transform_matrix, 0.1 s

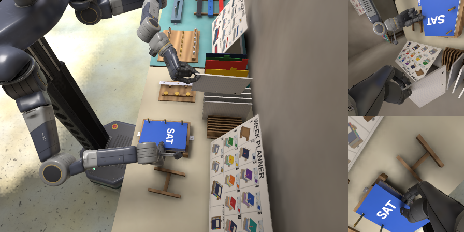R 489 -153 76, -15 85 -51, 9 -50 -86, 8, tips 15 34 124, 24 57 126, 6 57 125, -10 42 56, -22 41 51. L 588 38 350, 92 18 -33, -8 95 30, 0, tips 17 -40 124, 25 -54 125, 5 -53 125, -10 -43 56, -22 -42 51. Base. Camera 694 -528 956, -19 52 -84, 96 28 -5
right matrix: 0.984 0.090 -0.151 0.489 0.176 -0.499 0.849 -0.153 0.001 -0.862 -0.507 0.076; gripper: 0.008; thumb: 0.015 0.034 0.124; index: 0.024 0.057 0.126; middle: 0.006 0.057 0.125; ring: -0.010 0.042 0.056; little: -0.022 0.041 0.051
left matrix: -0.374 -0.079 0.924 0.588 0.255 0.949 0.185 0.038 -0.892 0.305 -0.334 0.350; gripper: 0.000; thumb: 0.017 -0.040 0.124; index: 0.025 -0.054 0.125; middle: 0.005 -0.053 0.125; ring: -0.010 -0.043 0.056; little: -0.022 -0.042 0.051
base: 0.000 0.000 0.000

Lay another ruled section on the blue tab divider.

right matrix: 0.984 0.097 -0.147 0.492 0.176 -0.545 0.820 -0.167 0.000 -0.833 -0.553 0.073; gripper: 0.014; thumb: 0.015 0.032 0.124; index: 0.024 0.062 0.126; middle: 0.006 0.062 0.125; ring: -0.010 0.040 0.062; little: -0.022 0.039 0.056
left matrix: -0.324 -0.063 0.944 0.571 0.379 0.906 0.190 0.033 -0.867 0.419 -0.270 0.352; thumb: 0.015 -0.067 0.111; index: 0.021 -0.040 0.119; middle: 0.005 -0.041 0.118; ring: -0.011 -0.043 0.055; little: -0.021 -0.041 0.052
